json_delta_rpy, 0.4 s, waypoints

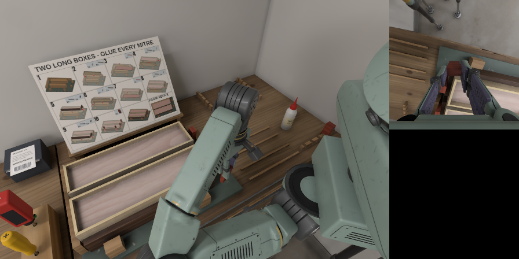R 424 -78 160, -1 -1 -100, 52 85 -1, 29. Base. Camera 414 300 693, 19 -67 -71, -96 -27 -1

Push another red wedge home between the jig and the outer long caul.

{"arm": {"position": {"x": 59.0, "y": 60.6, "z": 2.1}, "rotation": {"roll": 0.5, "pitch": -0.4, "yaw": -13.4}, "grip": 0.13}, "base": {"forward": 0.1, "left": 0.1, "turn_left": 0.0}}
